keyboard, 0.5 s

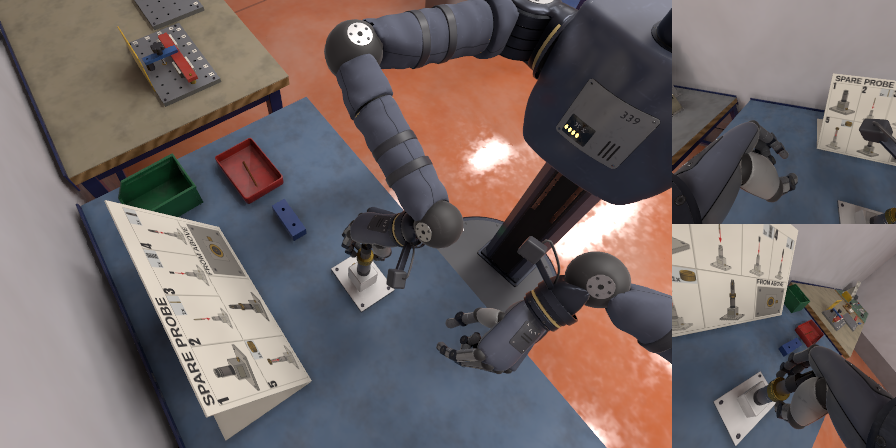R 49 765 345, -1 100 0, -87 -1 49, 26, tips 8 25 123, 24 68 125, 6 65 124, -10 43 56, -22 42 51. L 169 669 162, -55 79 27, 44 0 90, 13, tips 15 -27 124, 15 -67 126, 7 -43 74, -10 -40 66, -21 -39 60. Base. Camera 1723, -1 88 47, 100 1 0

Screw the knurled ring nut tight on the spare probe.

R> z16 thumb 5 -7 1 index 0 6 0 middle 0 9 1 ring 0 -3 6 little 0 -2 5
